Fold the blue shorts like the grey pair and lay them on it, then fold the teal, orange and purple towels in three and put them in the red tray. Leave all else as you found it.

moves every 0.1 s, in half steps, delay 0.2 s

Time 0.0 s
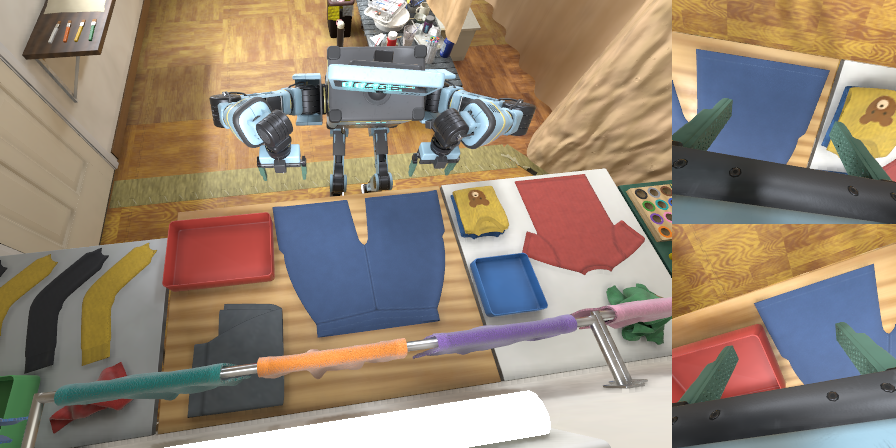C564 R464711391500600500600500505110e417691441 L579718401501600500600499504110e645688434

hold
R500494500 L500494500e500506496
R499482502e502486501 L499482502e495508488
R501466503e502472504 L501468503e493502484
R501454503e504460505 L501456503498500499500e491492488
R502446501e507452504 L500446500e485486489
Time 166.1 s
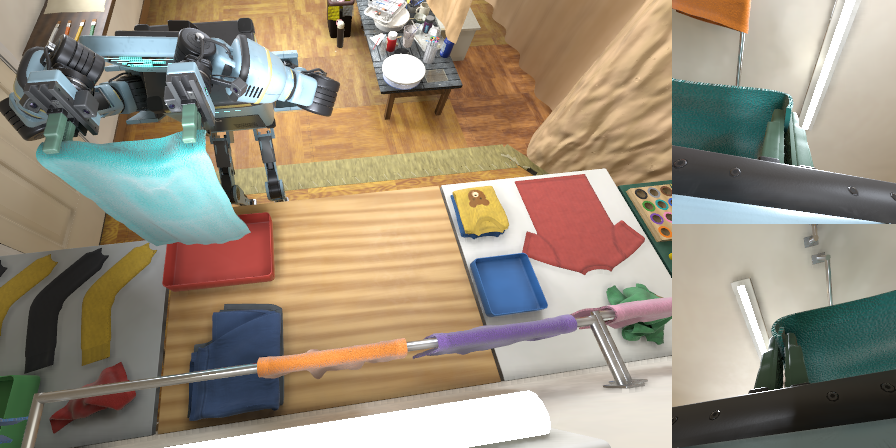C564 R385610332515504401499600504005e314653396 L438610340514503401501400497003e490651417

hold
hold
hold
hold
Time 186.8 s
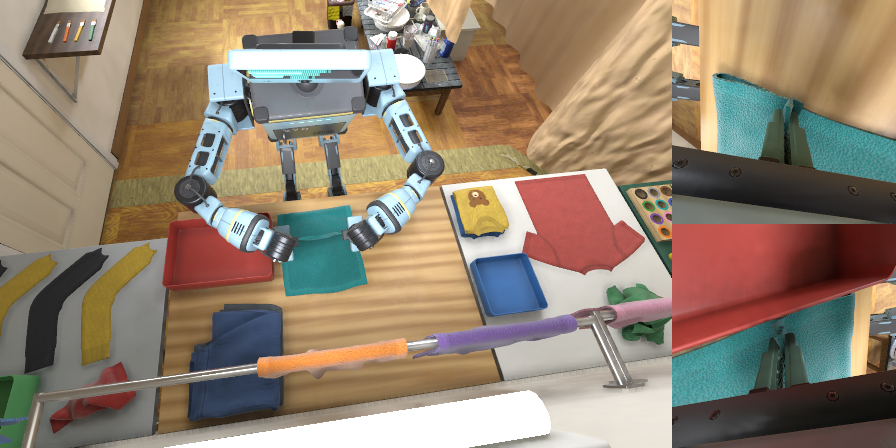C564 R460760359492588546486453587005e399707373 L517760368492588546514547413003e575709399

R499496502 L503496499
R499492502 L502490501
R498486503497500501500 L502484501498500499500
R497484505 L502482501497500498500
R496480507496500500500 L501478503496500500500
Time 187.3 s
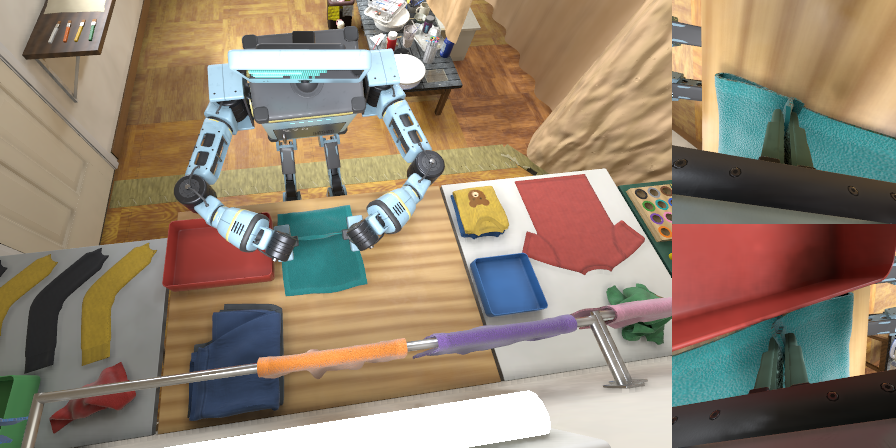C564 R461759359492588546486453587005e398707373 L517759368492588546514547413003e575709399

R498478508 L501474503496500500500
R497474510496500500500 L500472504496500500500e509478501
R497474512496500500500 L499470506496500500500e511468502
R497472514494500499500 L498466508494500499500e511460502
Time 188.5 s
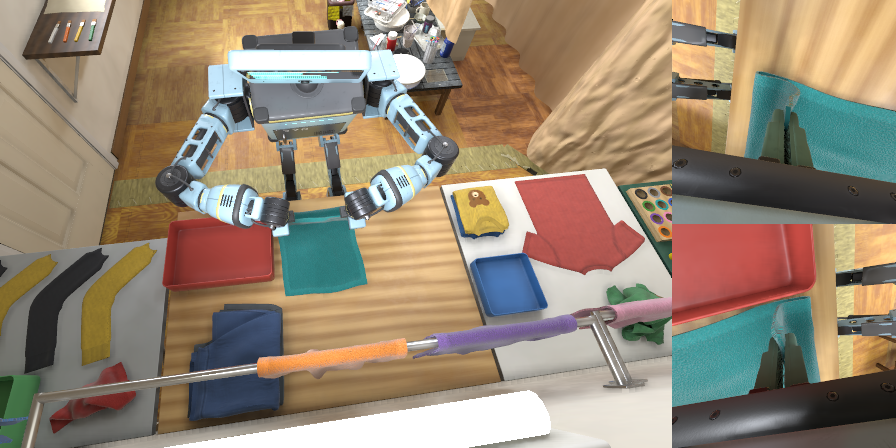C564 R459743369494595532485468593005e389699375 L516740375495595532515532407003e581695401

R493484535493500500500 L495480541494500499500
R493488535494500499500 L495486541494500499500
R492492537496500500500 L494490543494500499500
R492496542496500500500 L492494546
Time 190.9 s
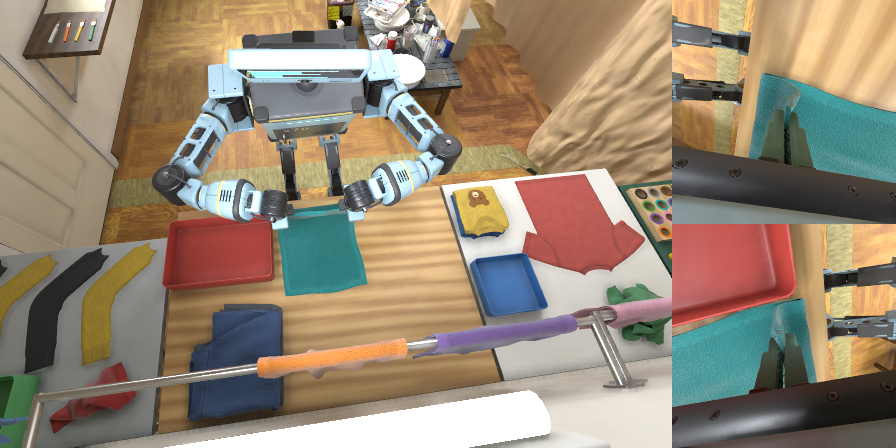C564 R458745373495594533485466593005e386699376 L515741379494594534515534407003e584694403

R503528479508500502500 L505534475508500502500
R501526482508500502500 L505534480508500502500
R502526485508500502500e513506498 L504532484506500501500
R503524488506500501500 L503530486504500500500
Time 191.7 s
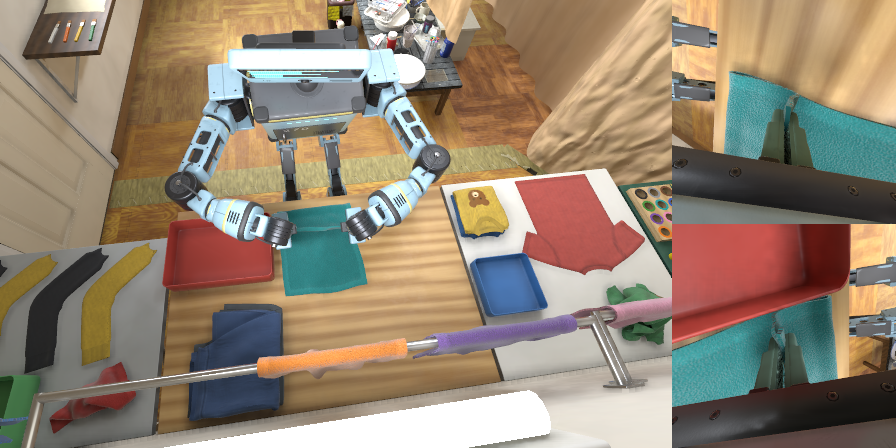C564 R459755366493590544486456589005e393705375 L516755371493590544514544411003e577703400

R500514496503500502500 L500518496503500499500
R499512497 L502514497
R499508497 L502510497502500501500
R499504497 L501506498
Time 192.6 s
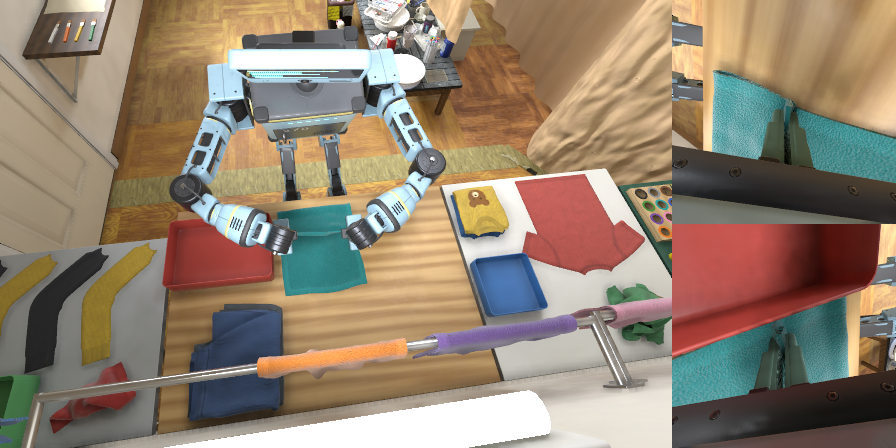C564 R459760364492588546486453587005e395708374 L516760369492588546514547413003e575706399

R500500500498500499508 L500500500497500498510
R501500498494500499510 L501500498494500499507
R502498497489500498504 L501498498489500498500
R500496496486500497504 L500498496487500499508
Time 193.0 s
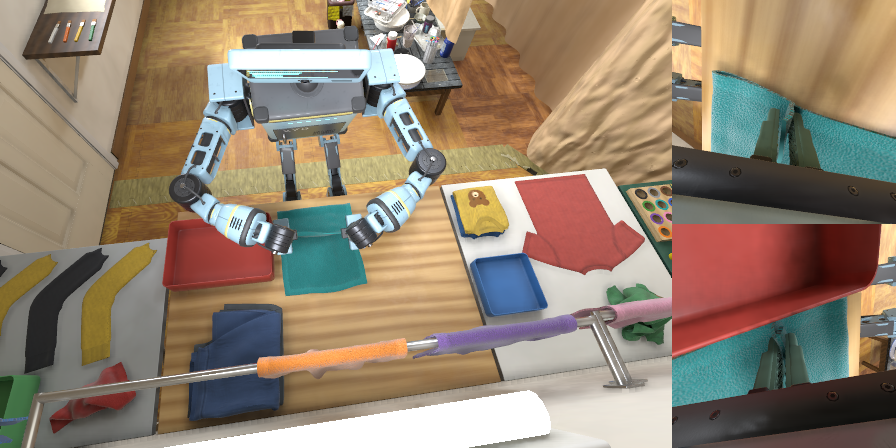C564 R459760364493589545486454588012e394708374 L517760369493589545514545412013e575706399

R501498494481500496500 L501498494483500497500
R501498491479500497515 L500498493480500495510
R502498489479500497500 L501498491477500496500
R502498489477500496507 L503500488477500496506e517484507
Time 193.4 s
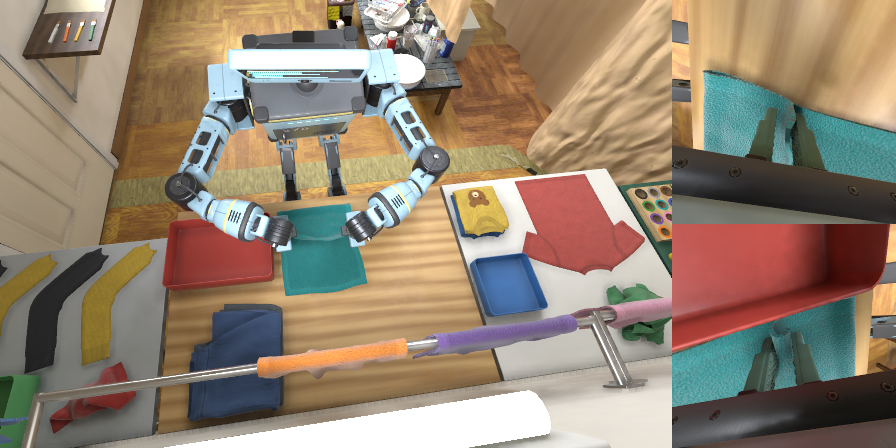C564 R460760363495594534485465593024e392706375 L517759368494594535515535408024e578705400

R503500488477500496500 L503500488477500496500e515484506
R503500488477500496506 L503500488477500496506e513486505
R502500485477500496500 L503500486477500496500
R502500485476500498506e489488503 L503500483476500498506
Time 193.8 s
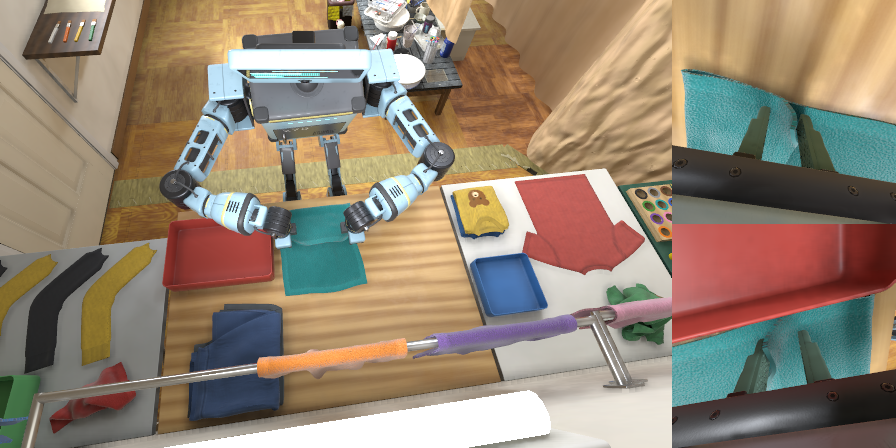C564 R460759361497598518485482597038e389705376 L517759365497598518516518403037e581702401

R503500483476500498500 L502500480476500498500
R505502480477500496500 L505502480479500497500
R502504476481500496500 L504504477481500496500
R504504472488500497500 L504504472486500497500
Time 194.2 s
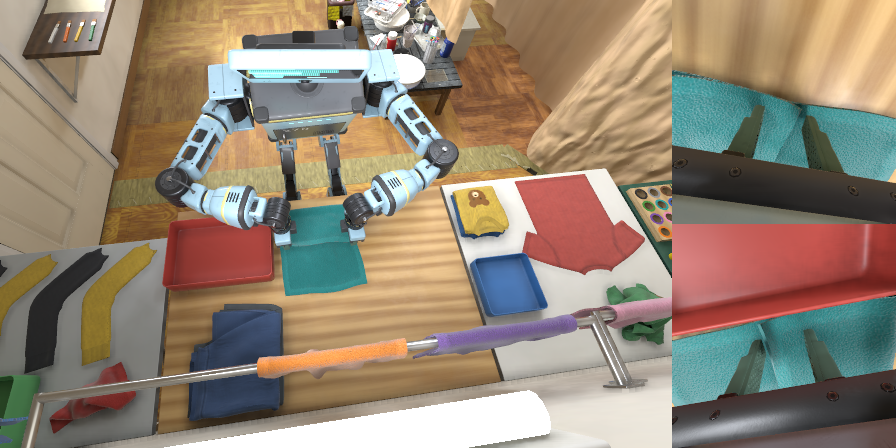C564 R461759357500600500484500599044e386703377 L518759362499600500516500401043e583700403

R504504472492500498500 L503504474492500498500
R504504472 L503504479496500500503
R504502472 L503502483
R505500475 L502500485500500500500
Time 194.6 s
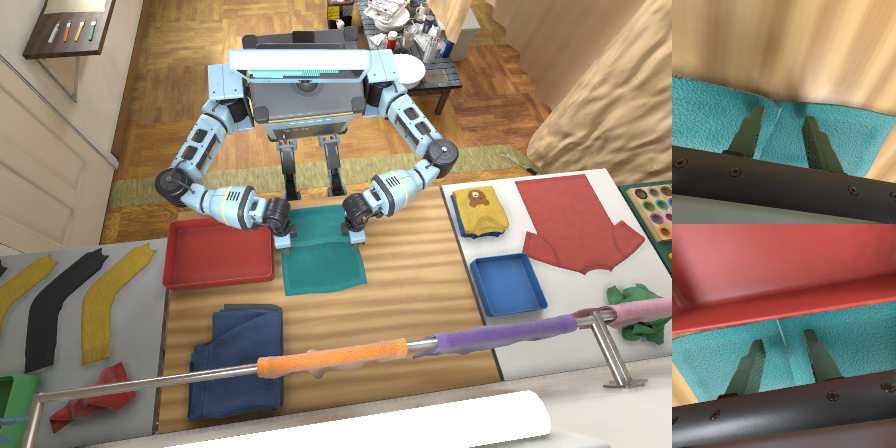C564 R461760352502600492485509598044e386704377 L519760356501600492516491402043e583700403

R503500479 L502500489
R502500480 L501500494
R503500486 L500500496
R503500490
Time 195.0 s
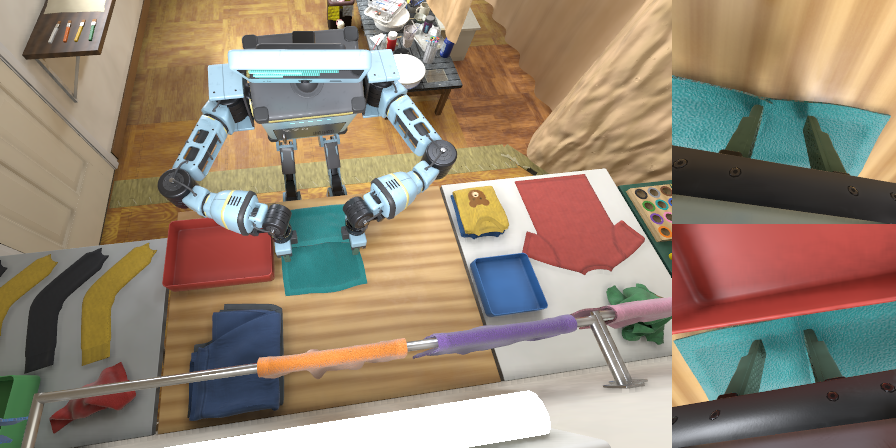C564 R462761346502600492485508598044e388704376 L519760353501600491516491402046e582700402

hold
hold
hold
R500496493 L501498494
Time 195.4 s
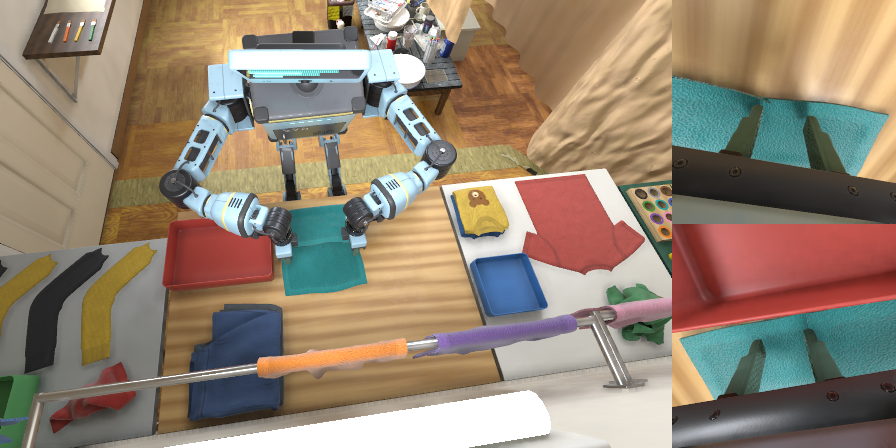C564 R463761345502600492485509598044e389704376 L519760353501600491516491402046e582700402

R502494485 L503496486502500501500
R505492475502500501500 L504492477
R505490468 L506490469503500499500
R506490462503500502500 L508490463503500499500
R506492457504500500500e528488491 L507492460504500500497
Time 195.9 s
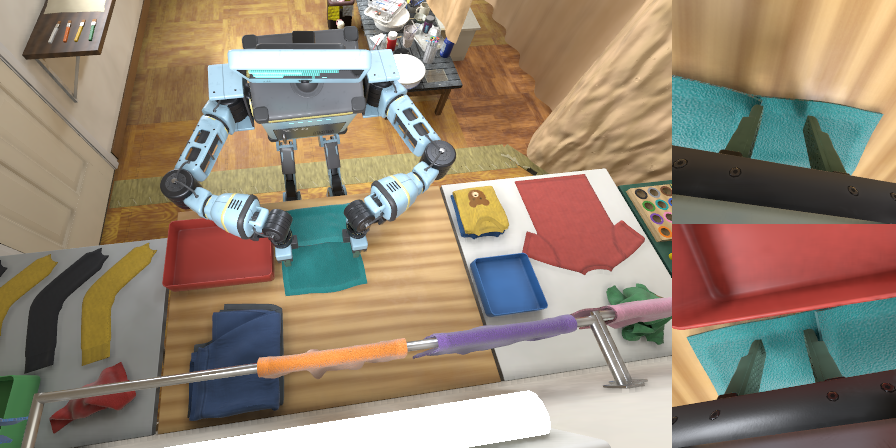C564 R463760342501600492485508598044e390703375 L520760350501600492516492402046e581700401

R508494458504500500500 L507494460503500502500
R506496457504500500500 L508496458503500502500
R507498456504500500500 L508498458504500500500
R506500453504500500500 L507500456506500501500
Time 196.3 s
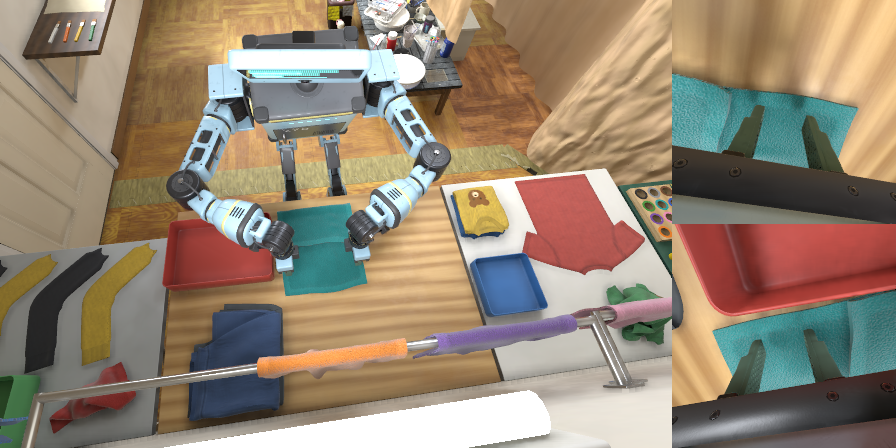C564 R464758333501600495485505599044e396701373 L521758342501600495516495401043e576699399

R506504453506500501500 L507504456506500501500
R508508454508500502497 L509508457507500500500
R509510457508500502500 L508510458507500500500
R506512462506500501500 L506512462506500501500
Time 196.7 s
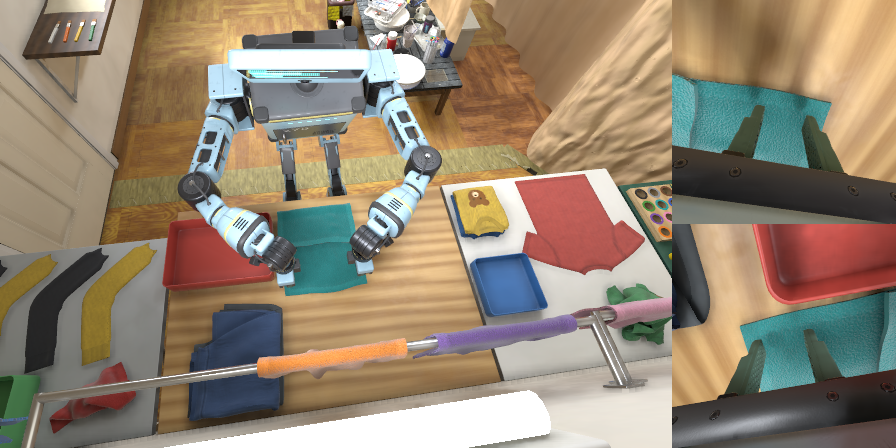C564 R466758323500600500484500599044e405702372 L523758333500600500516500401043e568700396

R504516470503500502500 L505518471506500501500
R503522479502500501500 L505522480
R503522488502500501500 L503522488502500501500
R501518491 L502518492
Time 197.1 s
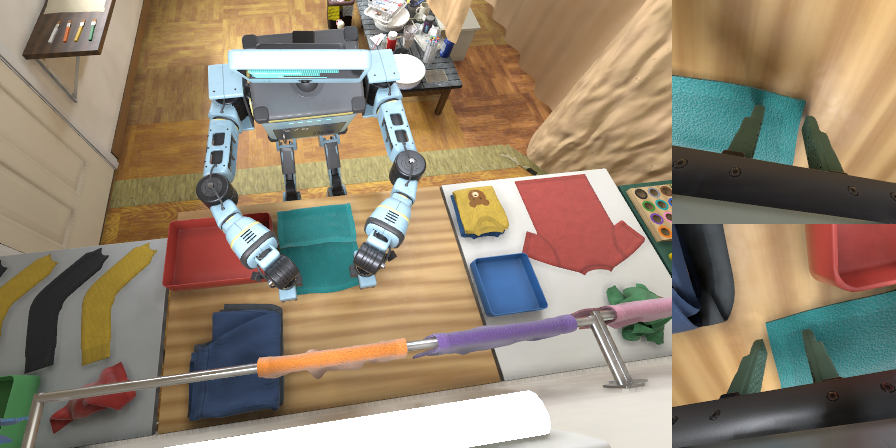C564 R467761315499600506484494599041e418702371 L524761325499600506516506401043e556702392

R500510496500500500500
L501508498
hold
hold
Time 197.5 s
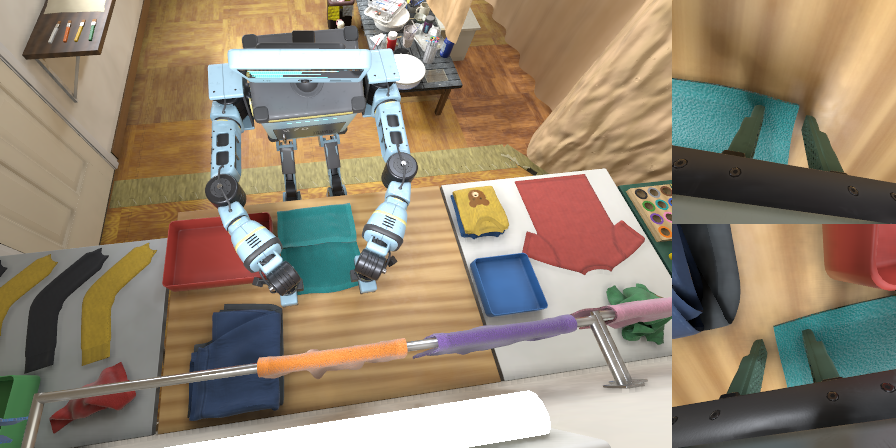C564 R468764314499600507484493599041e422704371 L524764323498600507515507401043e552703392

R501504498
R501506498500500500497 L501506498500500500495
R500506500 L500506500
R499504502502500501493 L499506502501500498491
R500504504 L500506504503500499500
R500504504500500500489 L500506504502500501494
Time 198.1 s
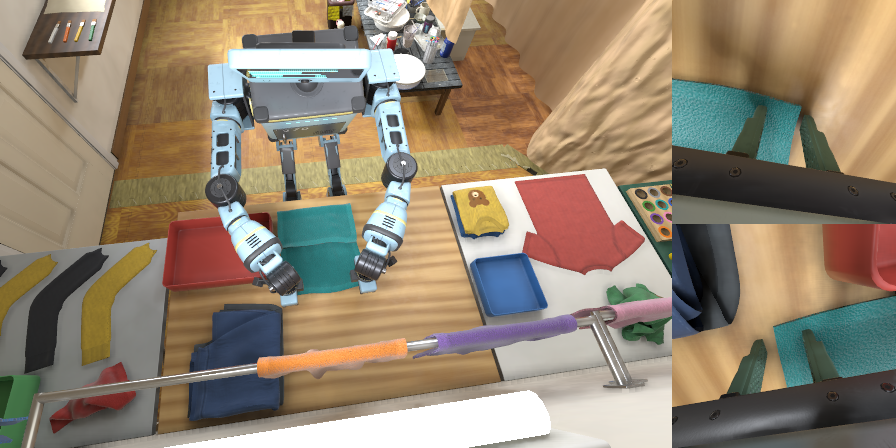C564 R468764314499600507484493598041e422704371 L524764323499600507515507401035e552703392

R498504503501500498500 L500506504
R498506503503500499494 L500506504500500500497
R498504503 L499506506
R500504504502500501496 L500506504502500501496
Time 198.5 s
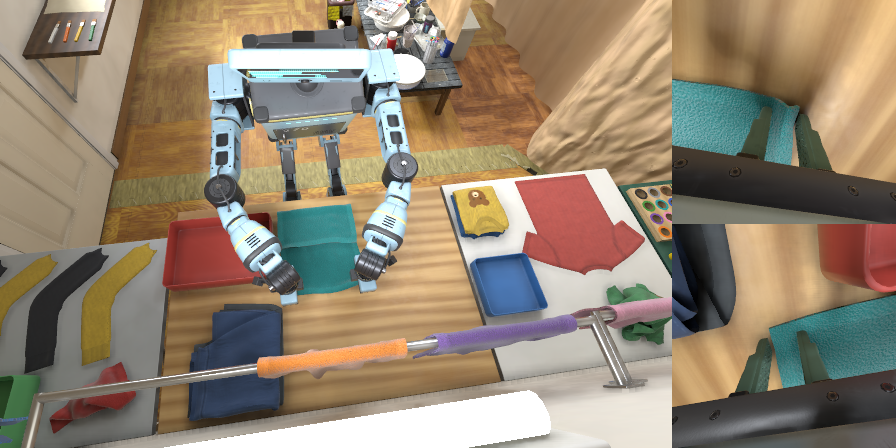C564 R467764315499600508484492598025e421704371 L524764324498600508515508402026e552703392

R499504506 L500506504
R498506503500500500496 L500506504503498499495
R498506503 L500506504
R498506503502500501495 L500506504500500500497
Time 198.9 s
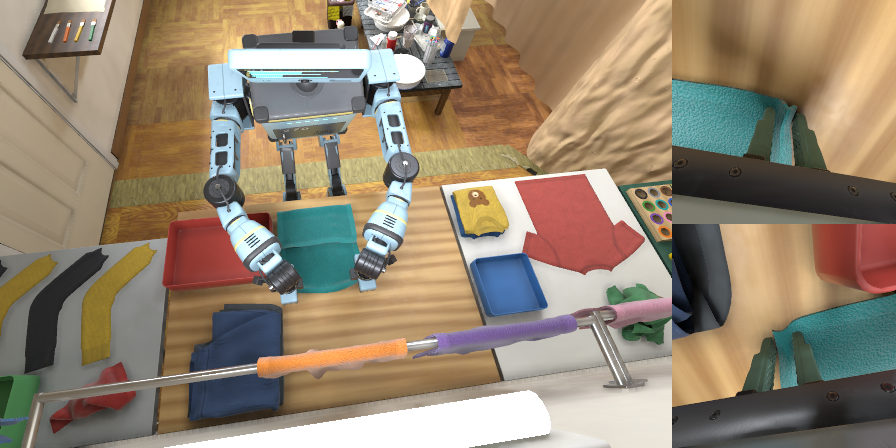C564 R467764316499600509484491598018e421704371 L524764325498600509515509402017e553703392

R499506506 L499506506
R500506504502500501494 L500506504502500501494
R497504505502500501494 L499506506503500499494e503496502
R497506505 L499506506
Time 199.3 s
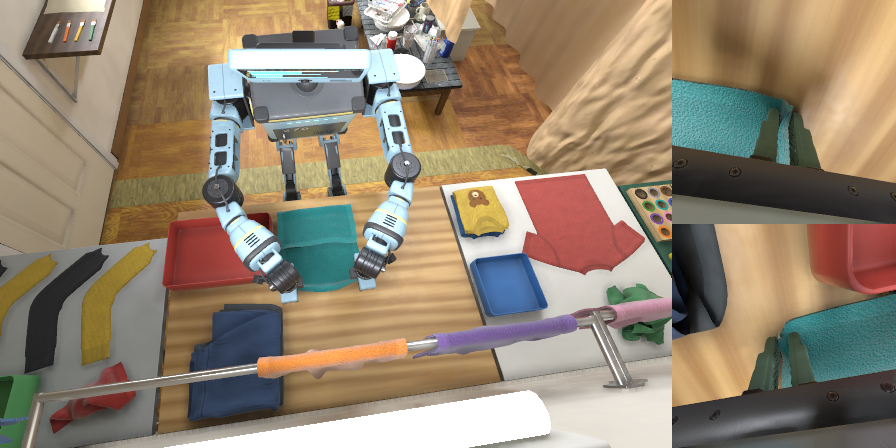C564 R467764317498599510484490598008e420704371 L524764326498600510515510402008e554703392

hold
hold
hold
R499500502 L501500503
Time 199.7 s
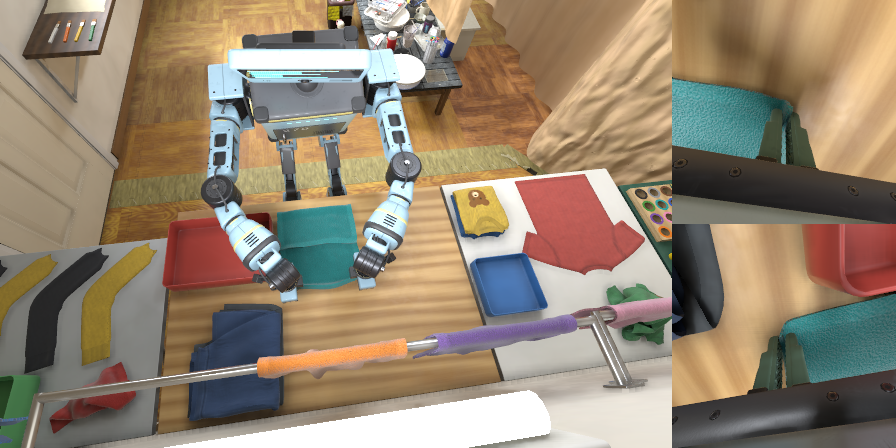C564 R467764317498599510484490598006e419704371 L524764327499599510515510402007e555703392

R499494502 L501494503
R499486502 L501488503
R501478503 L498480503
R500472504e491482499 L500474504
R499470506500500500490e489480498 L500470504
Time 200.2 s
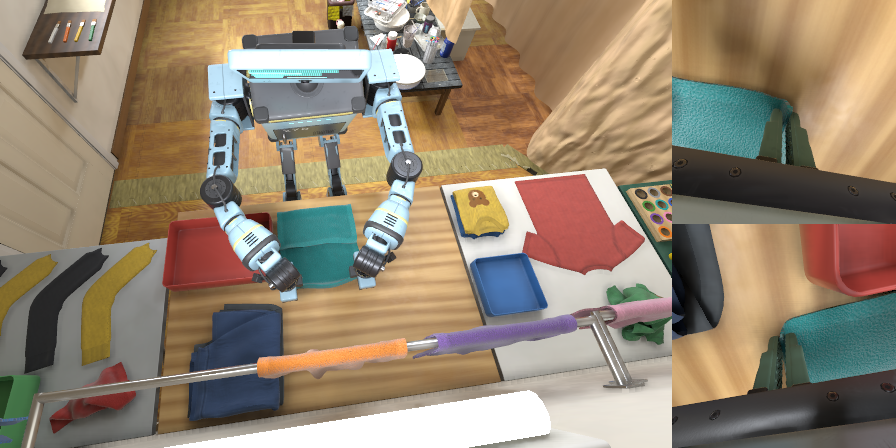C564 R467763318498599510484489598006e418704371 L524762327499599510515511402006e556702392

R498466508e487482499 L498468508
R498462511e484480500 L497464512
R497460517 L499460518
R496456523498500499500 L497456521499500502500
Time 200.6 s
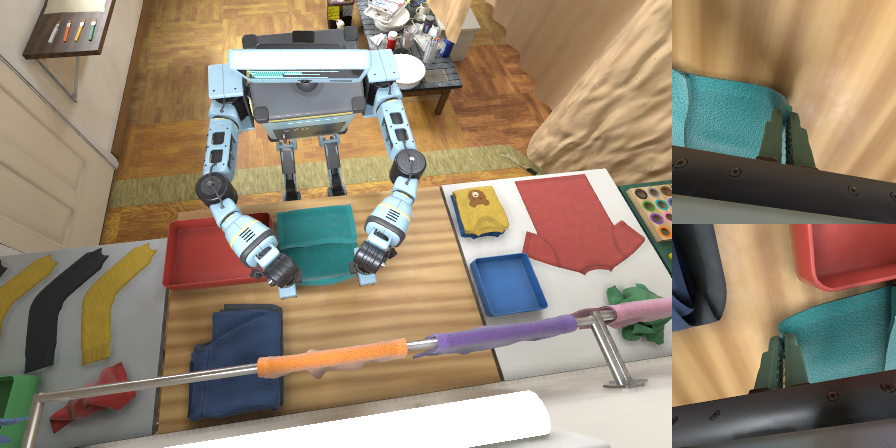C564 R467756319498599510484490598005e416700371 L523756328499599510516510402006e558699393

R496456528 L496456528497500501500
R495460532498500499500 L494458531
R496464535496500500500 L493464535497500498500e536476514
R495468536496500500500 L495468536496500500500
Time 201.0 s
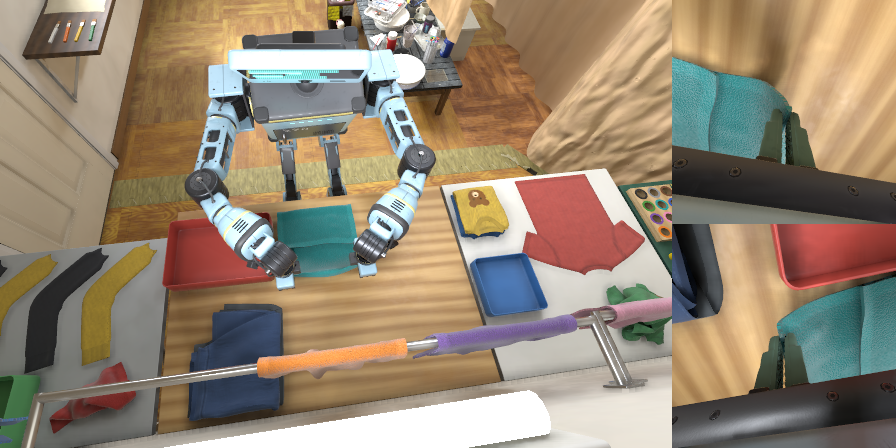C564 R466747323499600509484491598005e410696371 L523747333498600509516509402006e564695394

R494472538496500500500 L494472538496500500500
R493476540496500500500 L493476540494500499500
R492476542494500499500 L492476542492500498500
R493478544492500498500e463486509 L493478544491500499500
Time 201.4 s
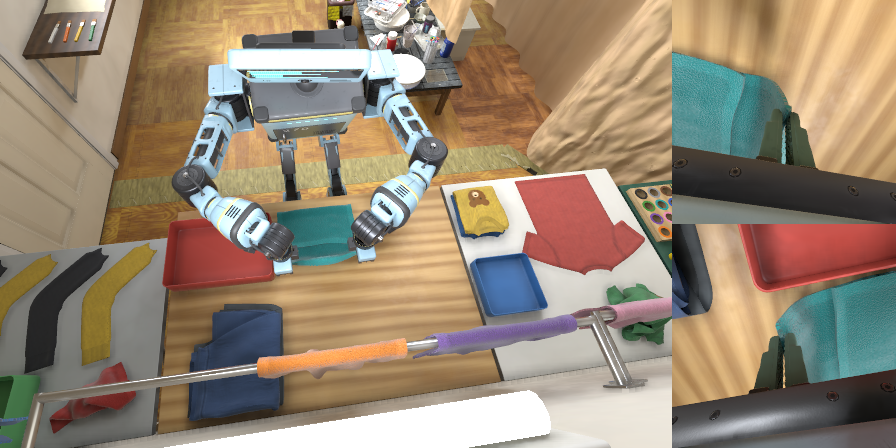C564 R465740331499600505484495599005e402693372 L522740341499600505516506401006e572691397

R494480547490500497500 L492480546491500499500
R493486549489500498500 L494484547491500499490
R492490546489500498500 L492490546492500498500
R492494546491500499500 L492496546490500497500e525486517
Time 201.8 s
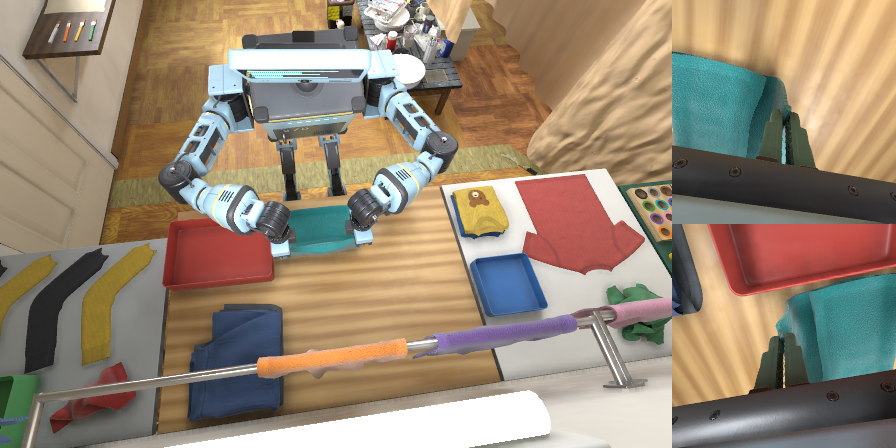C564 R463735340500600499484501599005e394691374 L520735350500600498516498401006e579689400

R494500547491500499500 L492500546489500498500e523490513
R494506547489500498500e472504509 L492504546489500498500e522496515
R492514546489500498500e473502510 L493512549490500497500
R493508544489500496500e475500511 L491508543489500498500
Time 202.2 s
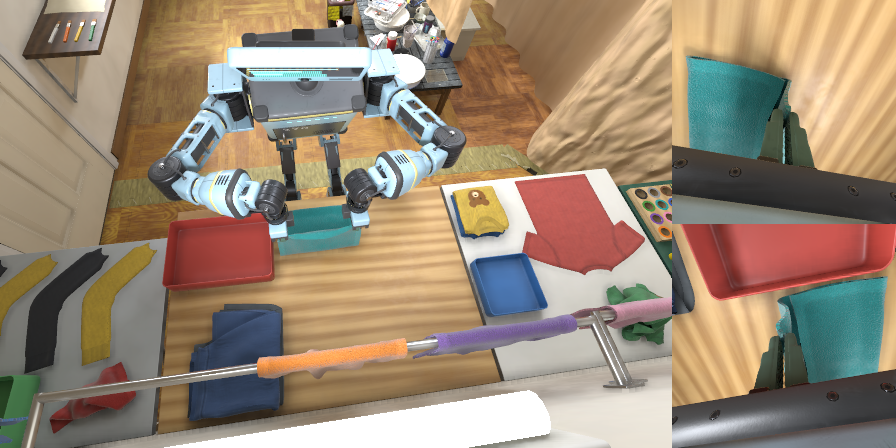C564 R462733350501600491484509598005e387690376 L518733360501600490516490402005e585686404

R494518547490500497500e479510509 L492518546489500498500
R493516544489500498500 L493516544489500498500
R494520543491500499500 L492518542489500498500
R493522540491500499500 L493524540492500498500
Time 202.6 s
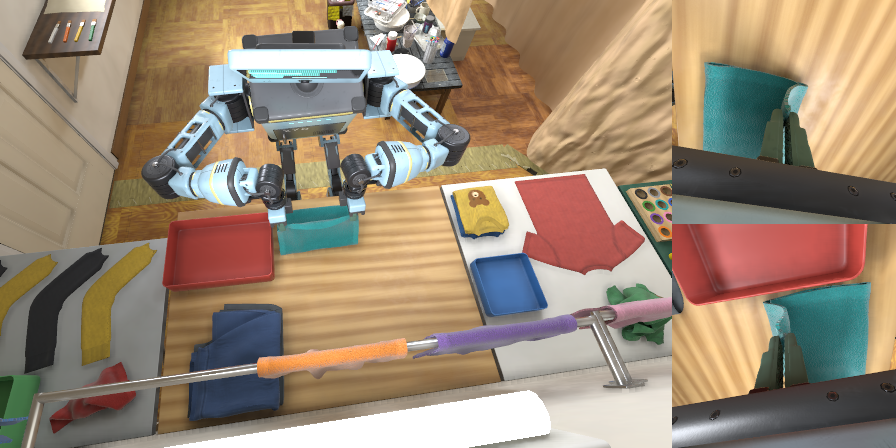C564 R460736360503598482485518597005e382692378 L517736370503598482516482403005e588687406

R493528540491500499500 L491528539492500498500
R494532538491500499500 L492532537491500499500
R496536535492500498500 L493536535492500498500
R497536529494498499500 L495536529494500499500
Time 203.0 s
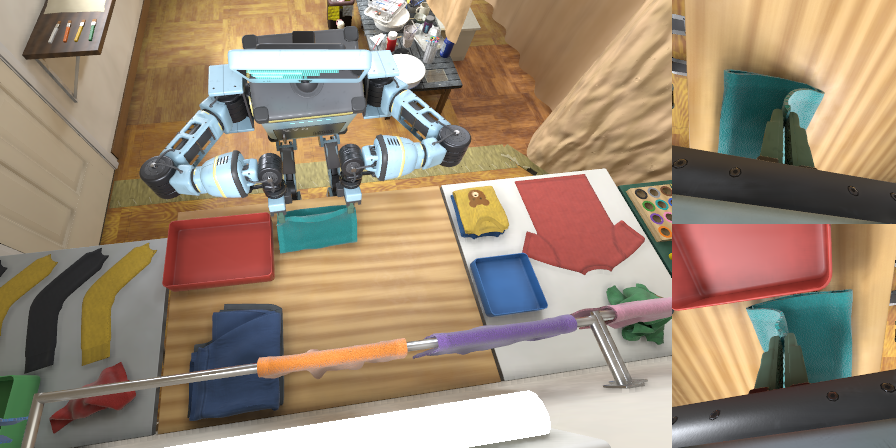C564 R459741369504597475485525596005e380694379 L515741379504597475515475404005e589689407

R496536523 L496536523
R498536520498500499500 L498536520498500499500
R498534515 L498534515498500499500
R497530512497500501500 L497530512
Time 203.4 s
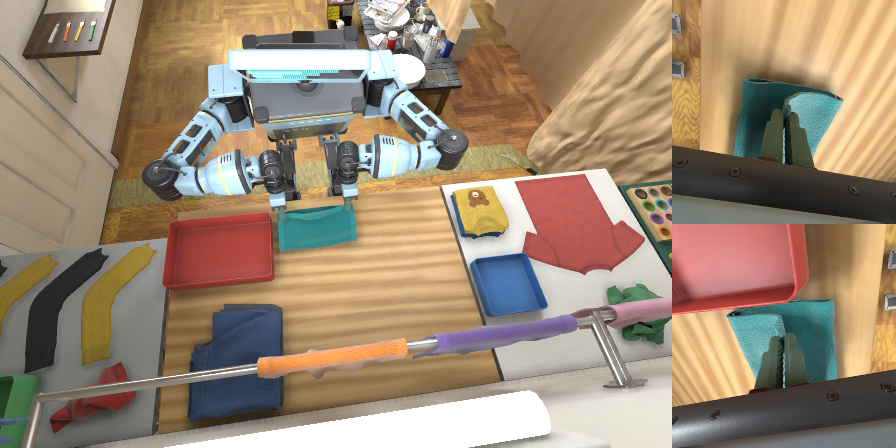C564 R458749376505596471485529594005e379699380 L514748385504596471515471406005e589694406

R498526508e502508501 L497526510e498510496
R499524506 L499522506498500499500
R500518504 L500518504
R500514504 L501514503
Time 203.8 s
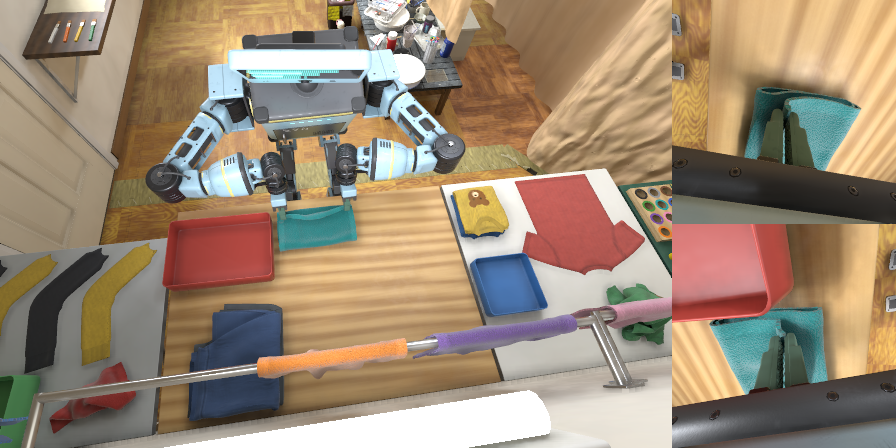C564 R457755379505595470485531594005e379702380 L513755388505595470515470406005e588697406

L500508500
R500502500 L500502500
hold
hold
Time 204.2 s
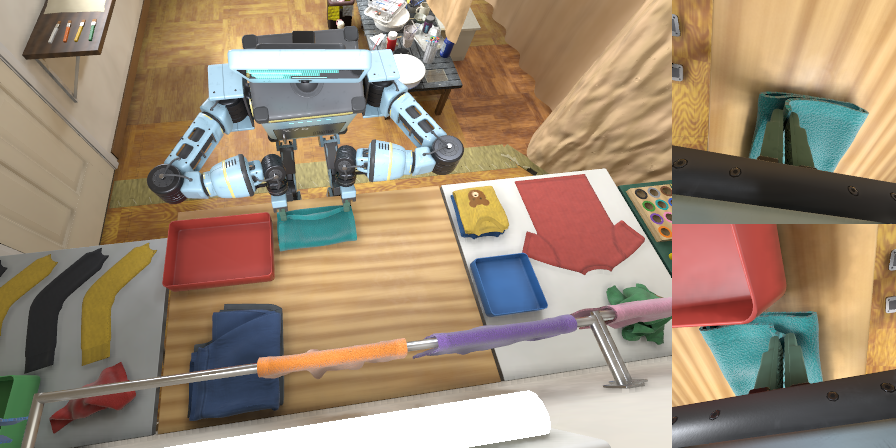C564 R457758380505595470485531594005e379704380 L513758389505595470515469406005e588699405

hold
R499500502503500499510 L500500500502500501510
R501500503506500501513 L499500502506500501513
R501500505511500502500 L497500505511500502500
R499498509513500501512 L496498507514500503512
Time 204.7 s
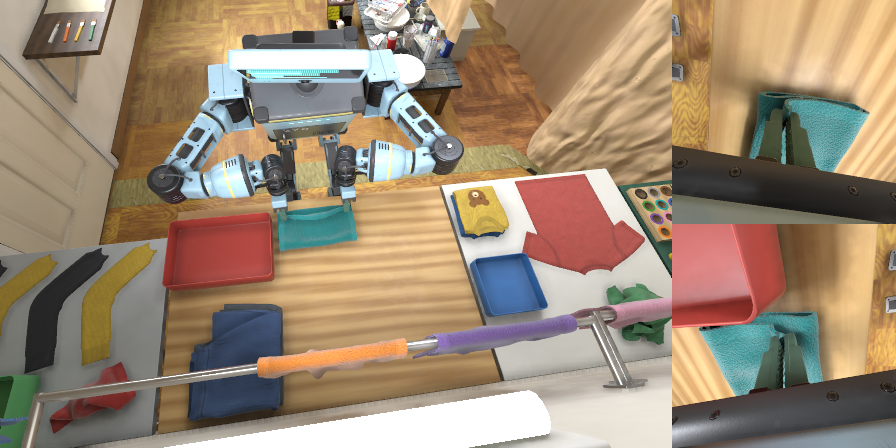C564 R457758380505595470485530594009e379704380 L513758389505595470515470406013e588699405

R498498511517500503500 L497500510517500503500
R497500512517500503512 L497500512517500503512
R499500513515500502500 L497500514515500502500
R498500515512500503512 L497500514512500503512
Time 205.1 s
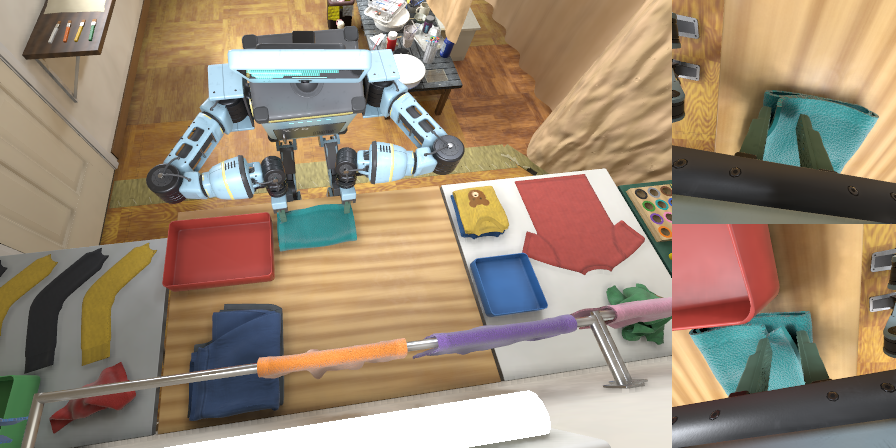C564 R457758381503598480485520597030e379703380 L513758390503598480515480403030e588699406

R498502515511500502500 L497502514511500502500
R497506512508500502505 L499504513508500502505
R498510508502500501500 L499508509502500501500
R499510506 L500512507498500499500
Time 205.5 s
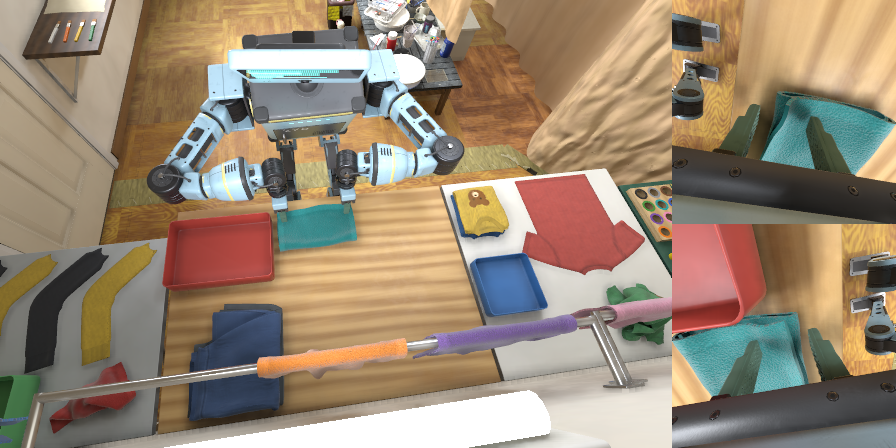C564 R457758384502599489484511598053e379704380 L512758394502599490516489402053e588700406

R500506504498500499500
R499502502 L499502502
hold
hold
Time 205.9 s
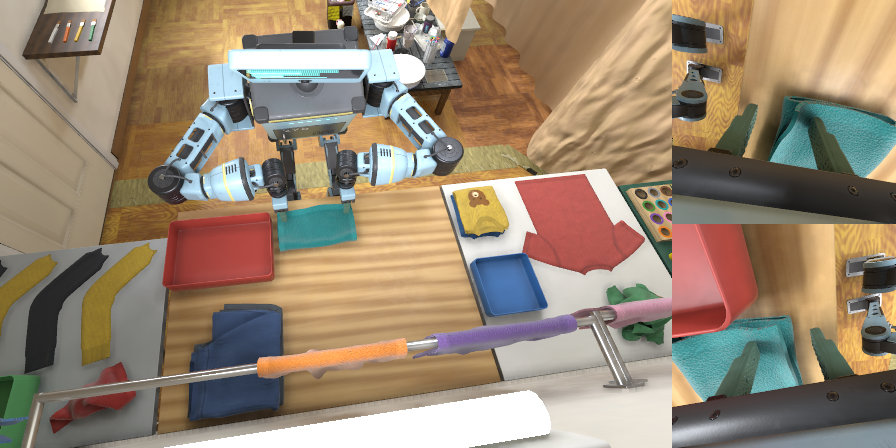C564 R457760386502599490484510598058e379705380 L512760395502599490516490402058e588701406

R501504498497500501500 L501504498497500501500
R501510498496500500496 L499508497496500500496
R501512498494500499500 L499512497494500499500
R501514498492500498500 L499512497492500498500
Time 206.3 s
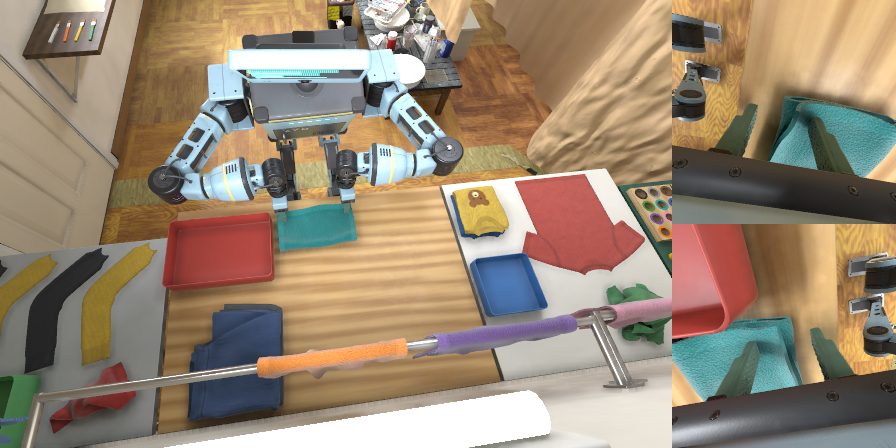C564 R457761386501599489484511598058e379705380 L512760395502599489516489402058e588701406

R501514498494500499500 L499510497494500499500
R501510498496500500500 L499510497496500500500
R501508498
R501510498498500499497 L501508498498500499497
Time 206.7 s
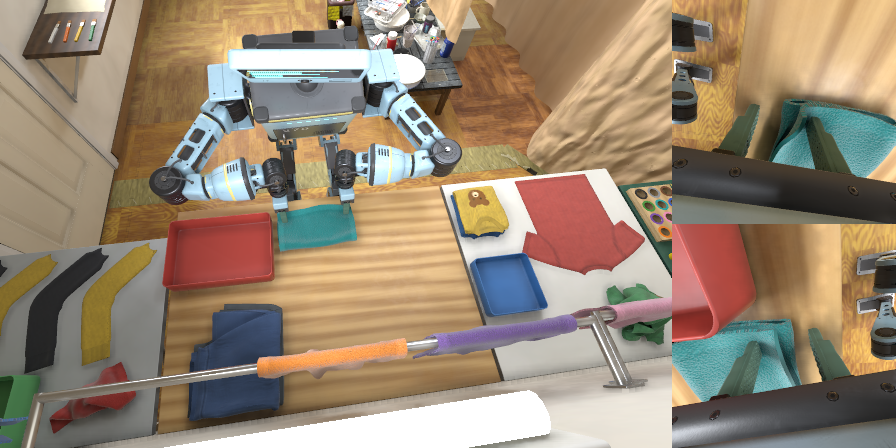C564 R457763386503599484484516597054e379707380 L512762394503599484516484403054e588703406

hold
hold
hold
hold
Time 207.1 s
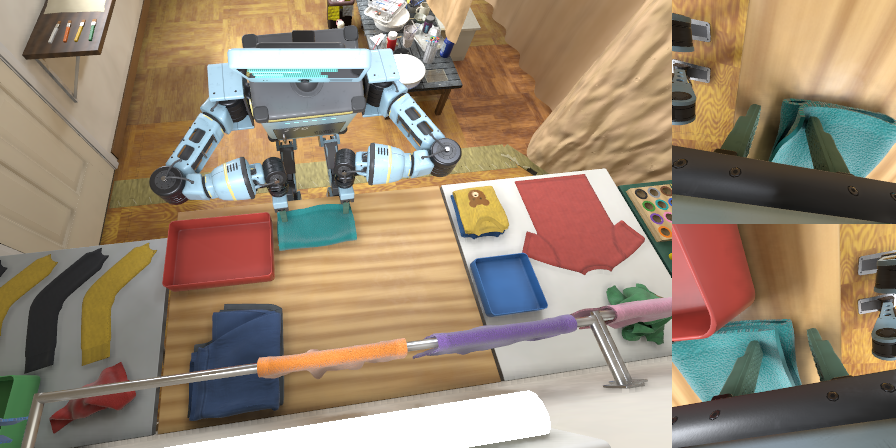C564 R457763386503599483484517597052e379707380 L512762395503599483515483403052e587703405

hold
R500510496498500499496 L500508496500500500496
R501510494 L501508494497500501500
R502508489496500500492 L502506492496500500494
R503508488494500499500 L502506489
R502508489494500499495 L502506489496500500494
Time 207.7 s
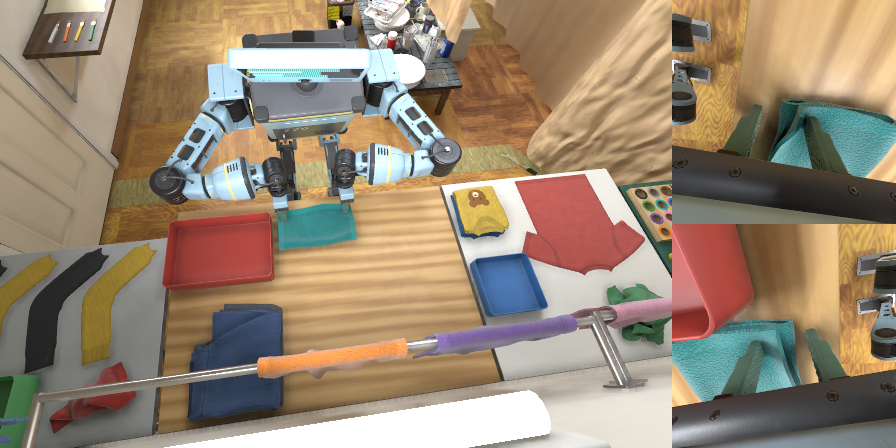C564 R457763386503599484484516597049e379707380 L512762395503598483515483403049e588703406

R503508488494502499500 L503506488496500500500
R502508489494502499490 L503506490496500500495e500494500
R501508487494500499490 L503506488
R501506491496500500497 L503504490496500500492
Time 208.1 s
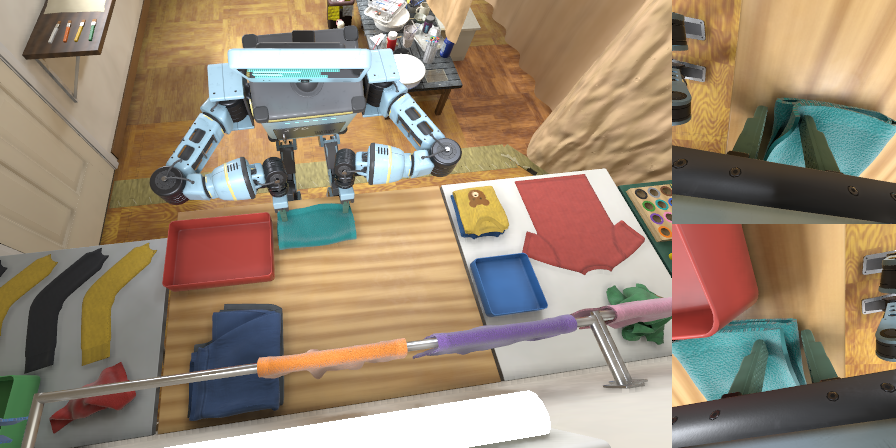C564 R457763385503598481484519597039e379707380 L512762394503598480515480403038e588703406

R502506489 L503504490
R502506489497500498493 L501504494497498498496
R502506489 L501504494497498498500
R500504496497500501495 L501504494498500499493
